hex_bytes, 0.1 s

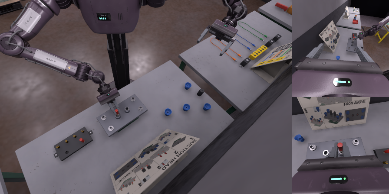R -113 763 320, 45 63 -64, -82 1 -58, 14. L 332 473 537, -61 35 -71, -76 1 65, 110. Base. Camera 923, 6 88 48, 100 -6 0

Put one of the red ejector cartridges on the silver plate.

7EF80C811800800800FFF800800800800800800000800800800
